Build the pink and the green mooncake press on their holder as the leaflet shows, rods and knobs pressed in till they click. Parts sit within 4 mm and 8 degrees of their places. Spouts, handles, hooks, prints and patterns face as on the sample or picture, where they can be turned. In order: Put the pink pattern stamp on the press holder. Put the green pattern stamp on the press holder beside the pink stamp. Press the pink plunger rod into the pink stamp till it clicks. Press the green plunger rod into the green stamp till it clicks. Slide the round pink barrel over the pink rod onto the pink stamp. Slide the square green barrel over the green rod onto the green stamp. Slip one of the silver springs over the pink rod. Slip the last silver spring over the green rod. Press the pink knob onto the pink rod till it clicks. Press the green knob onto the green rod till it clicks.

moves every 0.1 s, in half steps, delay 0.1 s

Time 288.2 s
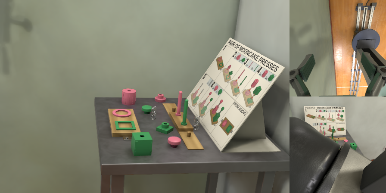C519 R365562576500600500516500401096e355513555

hold
R503496500
R506488501
R521484504
R542486507500500500497
R571500512
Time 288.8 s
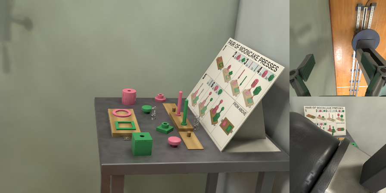C519 R366560576500600500516500401096e356512555

R596518517500500500489
R615534520
R623540521500500500491
R626542521
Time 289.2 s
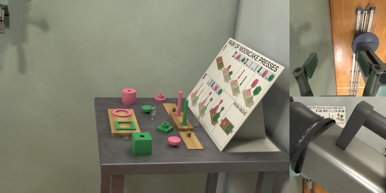C519 R382562579500600500516500401085e369513558

R626544521500500500490
R626544521
R626544521500500497491
R625544520
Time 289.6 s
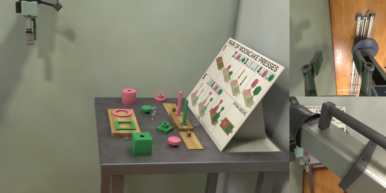C519 R404570582499600500516500401067e390519563

R625544520500500497492
R624544523
R624544523500500500496
R626544521
